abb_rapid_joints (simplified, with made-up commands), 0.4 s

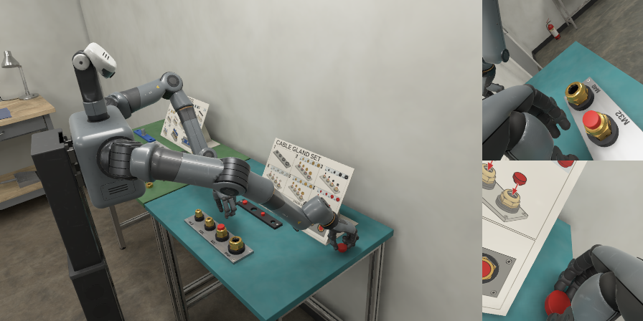R joints 70 47 -121 56 56 -13 82, 719 -364 31, 0 0 -100, 99 -16 0, 28, tips 17 24 123, 26 69 125, 6 68 125, -13 40 62. L joints 94 42 -129 110 -15 -6 102, 410 -40 102, 1 0 -100, -21 98 0, 33, tips 16 -22 124, 26 -71 124, 6 -71 124, -13 -41 66. Torso joints 803. Base. Camera -4 -1247 959, 34 82 -45, 90 -43 -9
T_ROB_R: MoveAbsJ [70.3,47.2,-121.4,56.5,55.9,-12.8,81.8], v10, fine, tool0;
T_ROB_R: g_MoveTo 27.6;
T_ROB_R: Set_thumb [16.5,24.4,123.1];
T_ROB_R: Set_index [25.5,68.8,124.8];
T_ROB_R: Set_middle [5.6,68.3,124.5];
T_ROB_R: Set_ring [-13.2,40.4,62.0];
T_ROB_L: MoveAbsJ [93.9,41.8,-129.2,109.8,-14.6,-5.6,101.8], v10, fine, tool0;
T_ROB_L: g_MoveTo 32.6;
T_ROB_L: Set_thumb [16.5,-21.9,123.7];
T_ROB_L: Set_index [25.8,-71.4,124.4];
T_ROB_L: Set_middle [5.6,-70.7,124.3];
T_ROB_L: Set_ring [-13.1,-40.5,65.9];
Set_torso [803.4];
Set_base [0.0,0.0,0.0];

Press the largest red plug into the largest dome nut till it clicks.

T_ROB_R: MoveAbsJ [75.0,58.3,-120.4,72.9,47.5,-11.9,78.8], v200, fine, tool0;
T_ROB_R: g_MoveTo 13.0;
T_ROB_R: Set_thumb [18.5,39.4,120.1];
T_ROB_R: Set_index [24.6,61.3,123.4];
T_ROB_R: Set_middle [5.6,60.7,122.2];
T_ROB_R: Set_ring [-13.3,41.4,57.1];
T_ROB_L: MoveAbsJ [90.1,48.3,-127.3,104.7,-15.1,1.2,98.3], v200, fine, tool0;
T_ROB_L: g_MoveTo 32.9;
T_ROB_L: Set_thumb [16.4,-22.1,123.7];
T_ROB_L: Set_index [25.3,-71.5,124.4];
T_ROB_L: Set_middle [5.6,-70.6,124.3];
T_ROB_L: Set_ring [-13.3,-40.5,66.4];
